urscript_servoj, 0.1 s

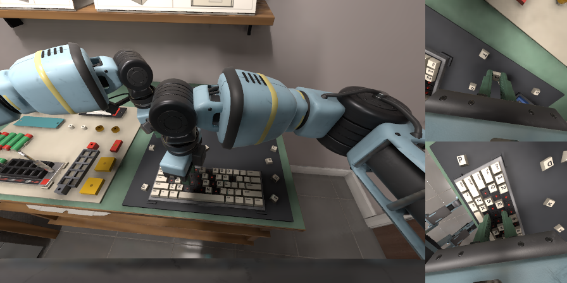R joints 117 4 -84 100 89 -95 20, 396 63 62, -6 1 -100, 97 -24 -6, 25. L joints 124 35 -95 92 91 -85 -19, 560 179 47, 1 -1 -100, 97 24 1, 17. Torso joints 335. Base. Head 0 51. Camera 213 1 430, 62 0 -78, 0 -100 0
servoj([2.0334, 0.0729, -1.4711, 1.7519, 1.5525, -1.6658, 0.3512]) # right
rq_move(196) # right
servoj([2.1692, 0.6156, -1.6644, 1.6098, 1.5938, -1.4893, -0.3326]) # left
rq_move(215) # left
set_torso([0.335])
set_base([0.000, 0.000, 0.0000])
set_head([0.0015, 0.8975])

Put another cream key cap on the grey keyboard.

servoj([2.0504, 0.2183, -1.4748, 1.8606, 1.5474, -1.6661, 0.5929]) # right
servoj([2.2132, 0.5806, -1.6717, 1.7387, 1.6252, -1.5030, -0.2506]) # left
rq_move(224) # left
set_base([0.000, 0.000, -0.0001])
